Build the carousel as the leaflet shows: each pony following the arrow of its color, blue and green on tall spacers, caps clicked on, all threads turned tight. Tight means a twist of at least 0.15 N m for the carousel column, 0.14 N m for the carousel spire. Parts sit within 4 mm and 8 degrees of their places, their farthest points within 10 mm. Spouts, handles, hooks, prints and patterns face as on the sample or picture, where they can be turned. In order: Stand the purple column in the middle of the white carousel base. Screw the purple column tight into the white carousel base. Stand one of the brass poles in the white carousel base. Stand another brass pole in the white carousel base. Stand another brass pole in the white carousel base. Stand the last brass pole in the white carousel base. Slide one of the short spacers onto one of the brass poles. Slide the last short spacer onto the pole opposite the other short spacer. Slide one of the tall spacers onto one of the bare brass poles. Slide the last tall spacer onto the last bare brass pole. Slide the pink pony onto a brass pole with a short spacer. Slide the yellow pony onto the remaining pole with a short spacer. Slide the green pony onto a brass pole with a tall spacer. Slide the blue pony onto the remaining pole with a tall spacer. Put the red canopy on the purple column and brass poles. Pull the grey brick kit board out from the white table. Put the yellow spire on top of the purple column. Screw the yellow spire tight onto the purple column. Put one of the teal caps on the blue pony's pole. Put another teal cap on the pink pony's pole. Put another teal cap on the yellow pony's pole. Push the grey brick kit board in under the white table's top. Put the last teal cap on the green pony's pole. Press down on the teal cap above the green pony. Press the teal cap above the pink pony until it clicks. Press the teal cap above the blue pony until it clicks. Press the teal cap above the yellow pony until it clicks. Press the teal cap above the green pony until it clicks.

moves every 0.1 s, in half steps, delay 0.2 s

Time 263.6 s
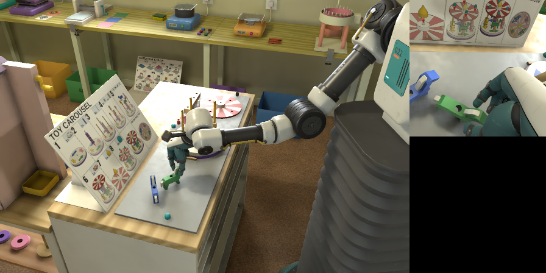C536 R475703478499597478442517579010t515529624i516564626m506543574r490541566l478539560e571648471

Rt500504500i501493500
Rt500503499i501494498
Rt501509497i502490496m500500498r500500498l501501498
Rt501515495i502486494m500500497r500500497
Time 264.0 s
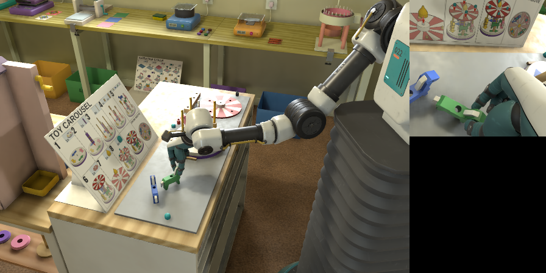C536 R475702478499597478442517579006t515531625i516559627m506543574r490541566l478539560e571648471

Rt501516495m500500497l501500497
R503496498i502485494m500500497r500500497l501500497
Rm500500497r500500497
Ri503485495m500500497l500500498
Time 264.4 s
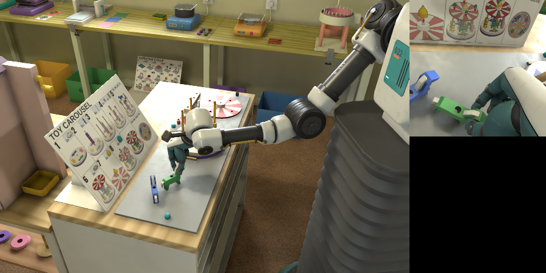C536 R475703478499597478442517579004t515532624i516558626m506543571r490541563l479539557e571648471

Rm500500497r500500497l500500498
hold
R502492499m500500497r500501497l500501498
R503474501
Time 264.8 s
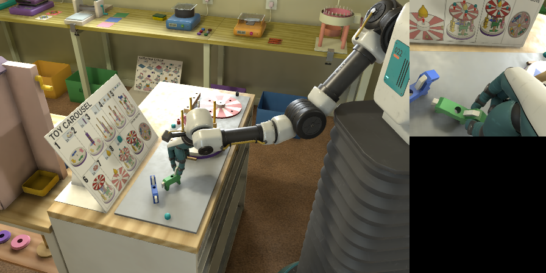C536 R475703478499597478442517579004t515532624i517558626m506544568r490541560l479540554e571648471

R503450505500496500500t502514496m500500497l500501498
R512430525500484500500m500501498r499501498
R521416546500472500500
R527410559501466502500
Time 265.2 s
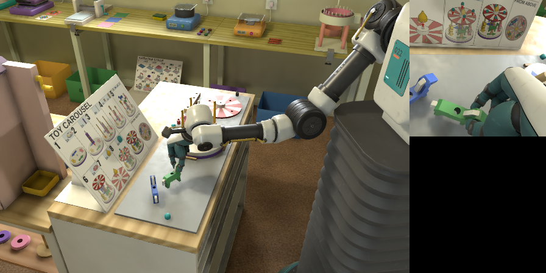C536 R476696478499597478440518578004t515532624i517558626m506544564r490541557l479541552e572649472

R526406564499464503500t503514495m500501499r500501499l500501499
R527408566498462501500
R528408563500462500500
R528410563501462502500
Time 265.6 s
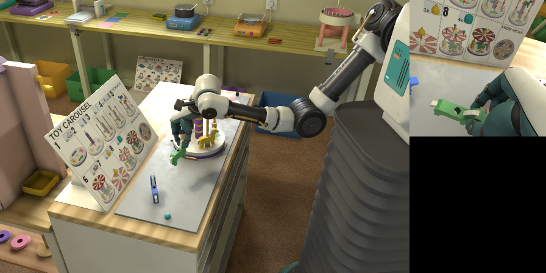C536 R481678491503597478422516561004t515532624i517559626m506545563r490542556l478541551e575653484

R528414563501462502500
R529424565500460500500
R529434565498460501500
R528450568498462501500
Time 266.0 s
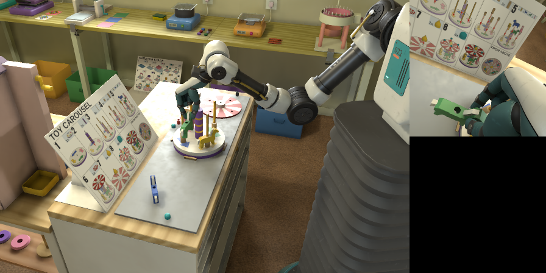C536 R487660505508598480408515537004t516533624i517559626m506545563r490543556l478542551e573650504

R528464568498462501500
R529480565498460501500
R530494562499460503500
R530502562499462503500
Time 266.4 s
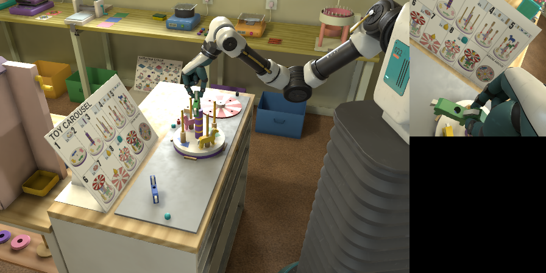C536 R493651520513598483402515509004t516533624i517559626m506545563r490543556l478542551e579642530

R528504563498462501500
R528506563498462501500
R528508563498462501500
R528516560499464503500
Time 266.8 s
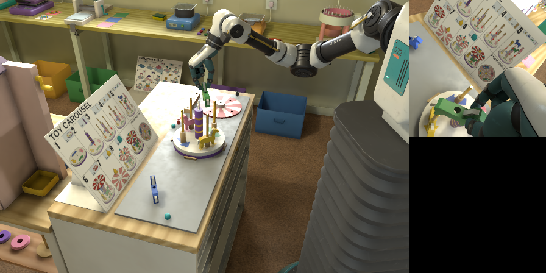C536 R499652534517598487403514481004t516533624i517559626m506545563r490543556l478542551e589630550

R525524555499466503500
R517534532498478501500t503513496i501484494
R508538512
R503526501500498500500
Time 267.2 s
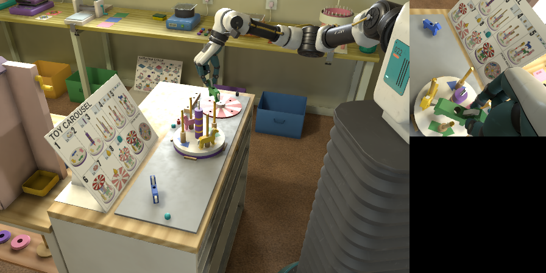C536 R504657546518598491411512457004t516533624i517559626m506545563r490543556l478542551e595622557

hold
R501498497
hold
Rt500514496
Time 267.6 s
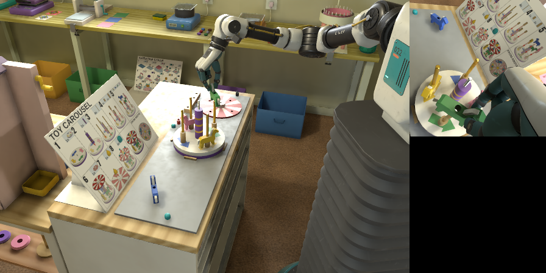C536 R504662547518598491411512455004t518532624i516558626m506545563r490543556l478542551e595624556

R502498499499494503500
R502500499497488507500
R502500499497486509500
R502498499497488509500
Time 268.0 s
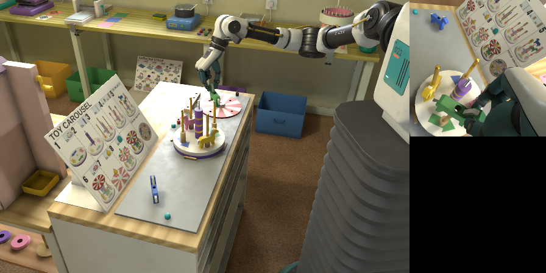C536 R504662547517598491413511453004t517532624i516559626m506545563r490543556l478542551e595623557

R502498499498492504500
hold
hold
hold
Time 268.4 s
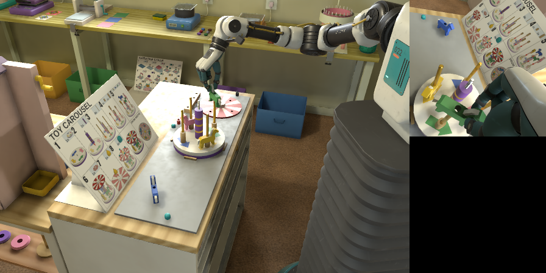C536 R504663547513599490416506446004t517532624i516559626m506545563r490543556l478542551e596622557

Rt500513496i503484494
R502498499
R502504499497500499500
R502512499494502499500
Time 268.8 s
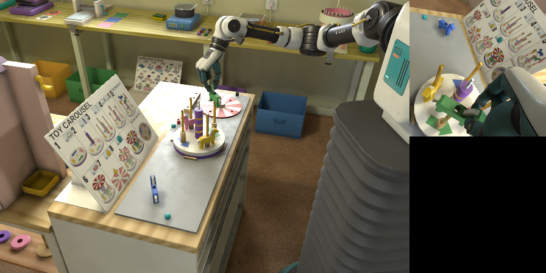C536 R504663547513599490416506446004t517532624i516558626m506545563r490543556l478542551e596622557

R501518497
R501518497
R502510496
R503502498
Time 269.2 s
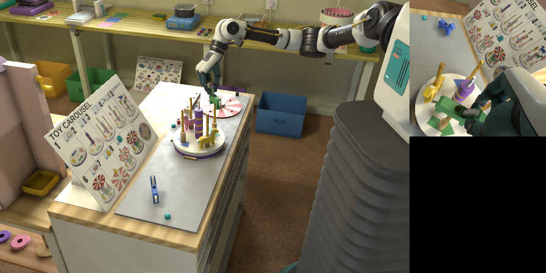C536 R504667547514598487415505447004t517532624i516558626m506545563r490543556l478542551e595624556

hold
hold
R502512499500502500500t499513496
R501530497502504499500
R502548496503504501500
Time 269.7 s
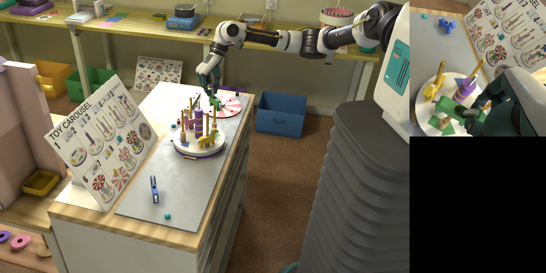C536 R504667547514598488415505447004t517532624i516558626m506545563r490543556l478542551e596625556

R501556497501504502500
R502562499
R501560497
R502548496
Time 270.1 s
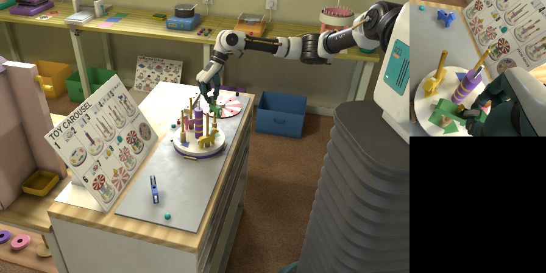C536 R504679547513598488414505449004t515532624i516559626m506545563r490543556l478542551e596631552

R502532496
R502516499
Rt502513497
hold
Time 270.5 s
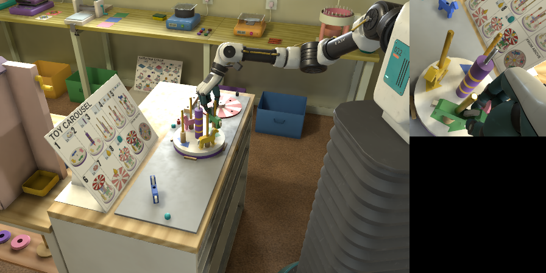C536 R504688547513598487414505450004t515532624i516559626m506545563r490543556l478542551e595635548

R501496497502500499500
hold
hold
hold
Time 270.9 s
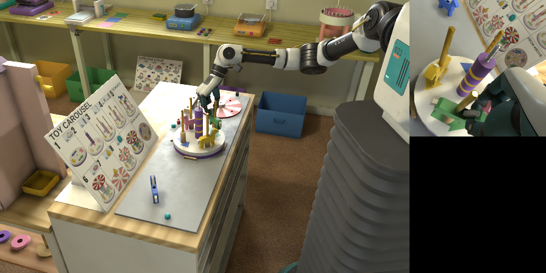C536 R504689547514598488414506450005t515532624i516558626m506545563r490543556l478542551e595635548

R503496498
R503496498500502500500t502514495
R501498497502508499500
R501498497503512498500
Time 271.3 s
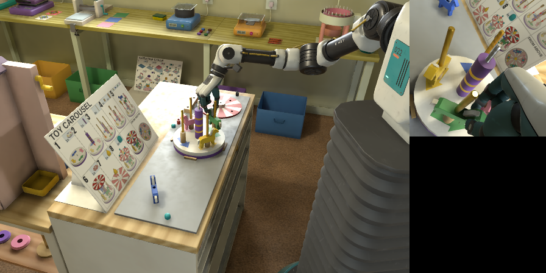C536 R504689547514598488414506450005t515532624i516558626m506545563r490543556l478542551e595635548

R501498497502512496500
R501498497502508496500
hold
hold
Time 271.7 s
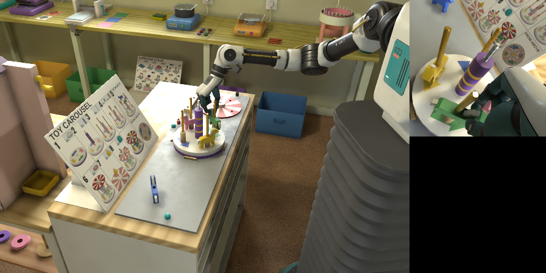C536 R504689547515598488410508456005t515532624i516558626m506545563r490543556l478542551e595636547

hold
Rt501507498i501492497
Rt500500501i500499500
Rt500498500i500502500
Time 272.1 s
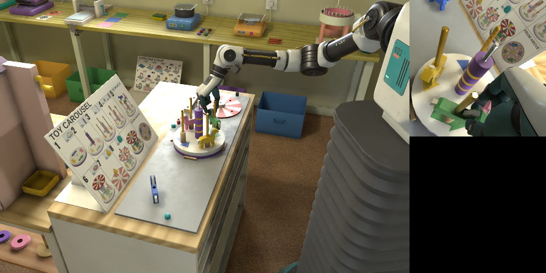C536 R504689547515598489410509457005t515532624i516558626m506545563r490543556l478542551e595636547

Rt500496500i499504500
Rt500493499i499511499m500500502r500499502l500499501
Rt500493500m500498506r500498506l501498505
Rt500498500i499506500m500499504r500499504l500499504
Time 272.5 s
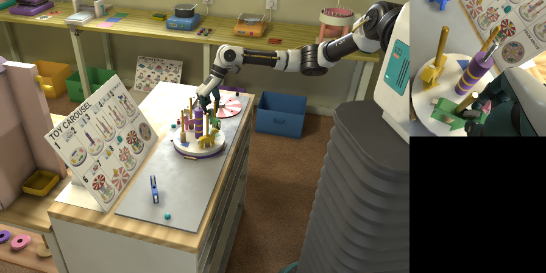C536 R504689547515598489410509457012t515527624i516563626m506545563r490542556l478542551e595636547

Ri500501500m500499507r500499503l501498504
R502486499m500500505r500499505l500499504
R502472499i500499500m500500505l501499504
R502462499r500500504
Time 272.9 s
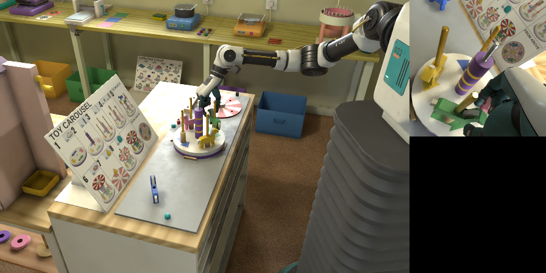C536 R504688547515598489410509457016t515525624i515569625m507544571r490540562l478539556e596636548

R502462496m500500502
R503470498r500500501l500500501
hold
hold
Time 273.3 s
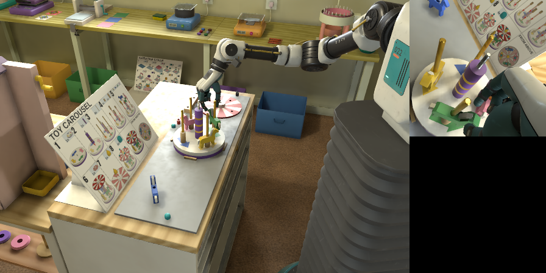C536 R504682547515598489410509457016t515525624i515569626m507544573r490540565l479539559e596633551

R501496497
hold
R501496497
hold
R501498497
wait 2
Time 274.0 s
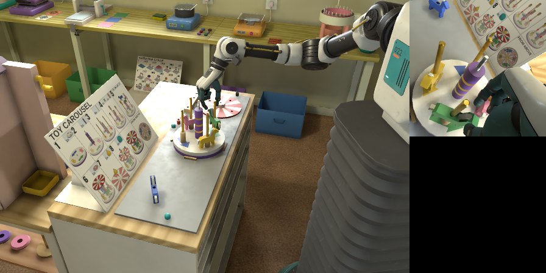C536 R504681547515598489410509457016t515525624i515569626m507544574r490540566l479539559e596633551

hold
R486480493498500501500t500499500i500501500
R469460487496498501500
R452440479496496501500
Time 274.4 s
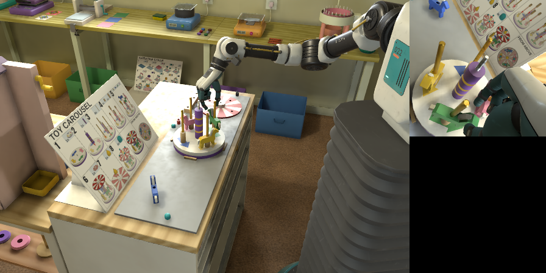C536 R503680547515598488410509457016t515525624i515569626m507544574r490540566l479539559e595633550

R441428472493496500500t500499500
R437432453488494501500
R440446432482492502500
R453470411479490502500
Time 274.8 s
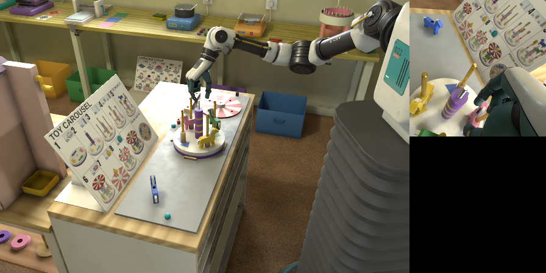C536 R491668541515597483412506454018t515524624i515570626m507544574r490540566l479539559e581632542

R462486400479490502500
R469496396478490503500
R469498396478490503500
R471502396478490503500
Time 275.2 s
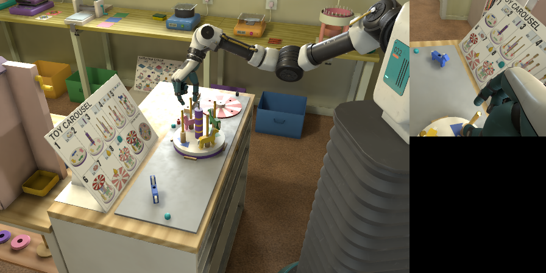C536 R482664521516594469415497447018t515524624i515570626m507544574r490540566l479539559e570634531

R477514397478490503500
R496540408482492502500
R516562424487494502500
R531576438489496502500
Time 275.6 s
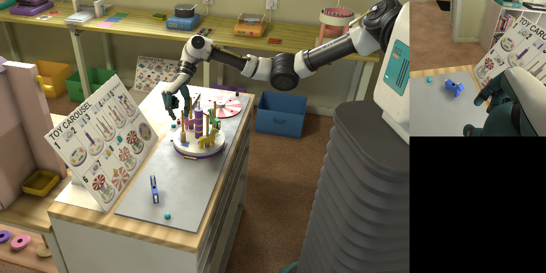C536 R477668500517588457419487442018t515524624i515570626m507544574r490540566l479539559e565637519

R534574451491496501500
R529562461
R518542473496498501500
R510520486
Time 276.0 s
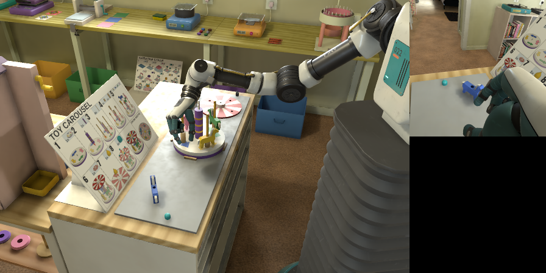C536 R483683489518586452421483441018t515524624i515570626m507544574r490540566l479539559e570644514

hold
R503496498
hold
hold
hold
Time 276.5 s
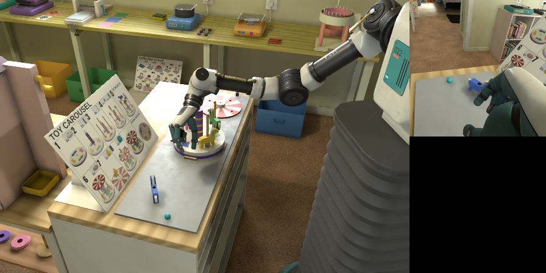C536 R484687487518585451421482441018t515524624i515570626m507544574r490540566l479539559e571645513

B501502499
B505508494
B511516488
B517525482
B522533477
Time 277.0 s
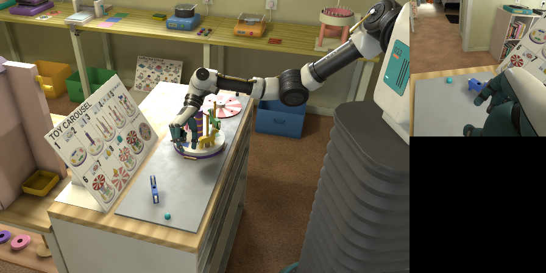C536 R484686487517585450420482442018t515524624i515570626m507544574r490540566l479539559e571646511

B527541471
B531547466
B534551463
B537555461
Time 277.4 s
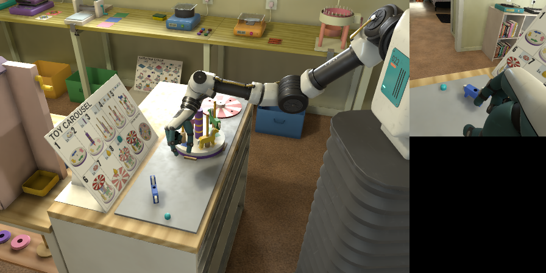C536 R478686480513585449416482449018t515524624i515570626m507544574r490540566l479539559e567646498

B540557459
B540557458
B540557458
B538556460
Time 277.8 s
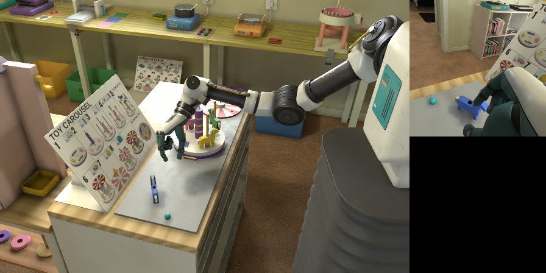C536 R470686473507585448411482459018t515524624i515570626m507544574r490540566l479539559e560645480

B536553462
B532548465
B528542469
B524536474
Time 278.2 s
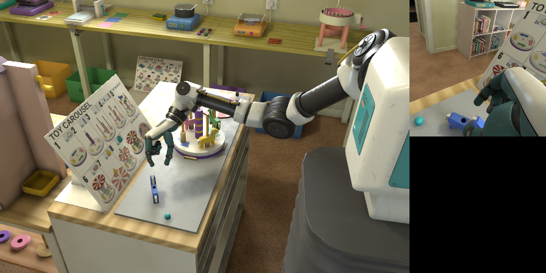C536 R460687467501585447406483469018t515524624i515570626m507544574r490540566l479539559e552645464

B520529479
B514521485
B508512491
hold
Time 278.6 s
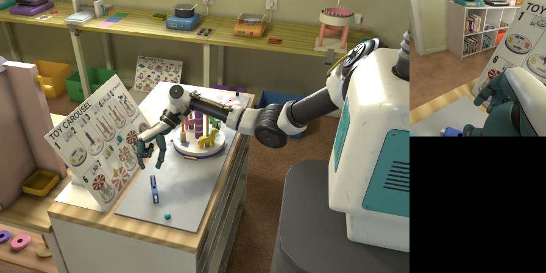C536 R455687464498585447405483475018t515524624i515570626m507544574r490540566l479539559e546645455

hold
hold
hold
hold
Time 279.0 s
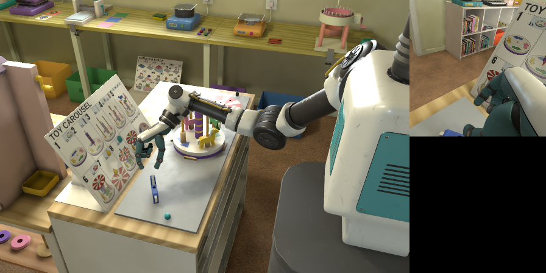C536 R456687465497585447405482476018t515524624i515570626m507544574r490540566l479539559e546645455

R500506500502502499500
R508518509502504499500
R510526508
R507526503
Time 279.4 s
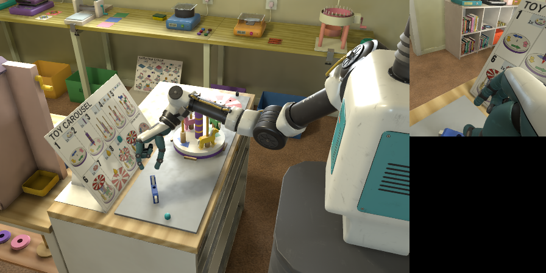C536 R456689465497585448404483477018t515524624i515570626m507544574r490540566l479539559e546646455

R502516499
R501504497
hold
hold
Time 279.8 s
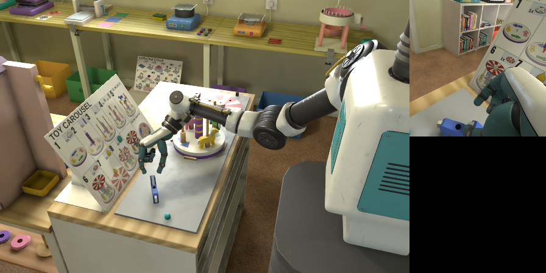C536 R456693466497585448404483478018t515524624i515570626m507544574r490540566l479539559e546645454

hold
hold
hold
R503496498
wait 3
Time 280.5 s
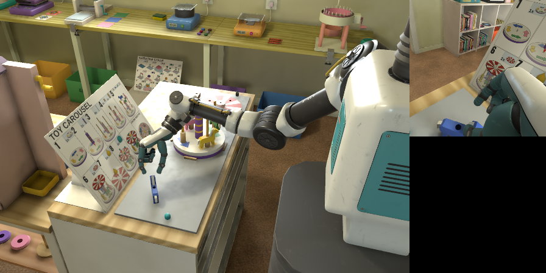C536 R456693466497585448404483478018t515524624i515570626m507544574r490540566l479539559e546646454

R502516499
R502536499
R503544498
R503538498
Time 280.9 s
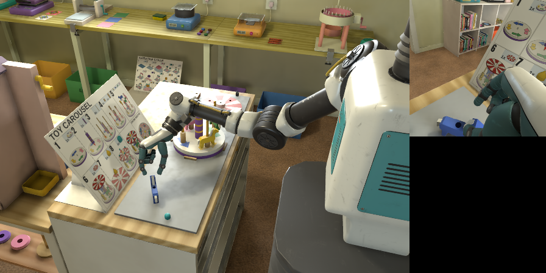C536 R457697466497585448404483478018t515524624i515570626m507544574r490540566l479539559e545645454

R503524498
R502506499503498501500
hold
hold
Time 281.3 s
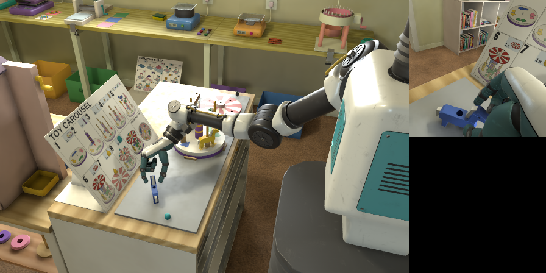C536 R457703466497585448404483477018t515524624i515570626m507544574r490540566l479539559e542644454

Rt500505500i500494500
hold
Ri500494500
Rt500504500i500494500
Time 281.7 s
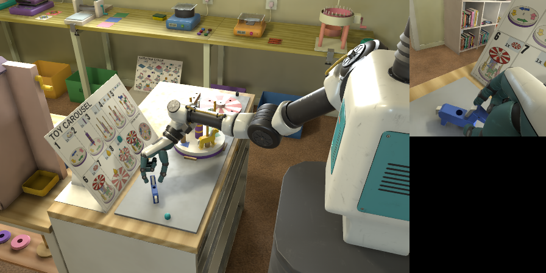C536 R457703466497586448404483477013t515527624i515566626m507544574r490540566l479539559e542644454

Ri500494500
Rt500503500i501494500
Rt500504500i501494500
Rt501502500i501496499
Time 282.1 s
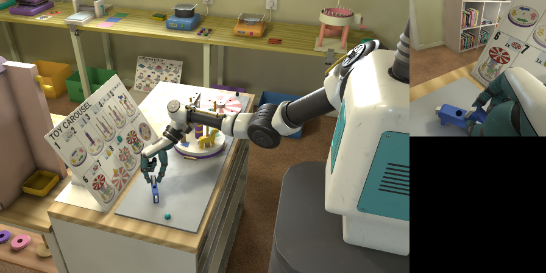C536 R457703466497586448404483477006t515530624i515560626m507544574r490540566l479539559e542644454

Rt501508498i501491497m500500498r500500498l500500499
Rt501513496i502487495m500500497r500500497l501500497
Rt501515495i502486494m500500497
Rt501516495i503485494m500500497r500500497l501501497
